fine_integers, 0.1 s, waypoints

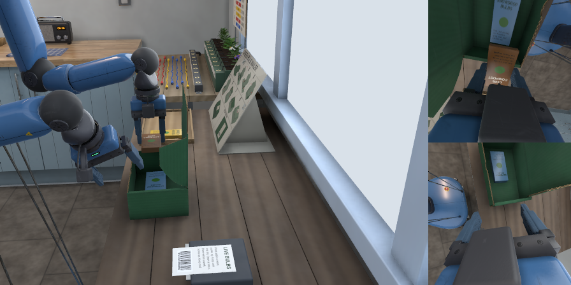R 393 -149 1014, 32 48 -82, 93 1 37, 90. L 450 118 976, 0 1 -100, -100 -3 0, 55. Base. Camera 535 -982 1447, 8 91 -41, 100 -9 -1
39327,-14934,101444,-19480,-21743,-9111,8951,45037,11789,97599,-22518,21771,69,5523,0,0,0

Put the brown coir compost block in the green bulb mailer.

39311,-14948,101449,-19474,-21739,-9121,8910,46015,2890,97139,-22460,21905,-40,4743,-8,-5,0
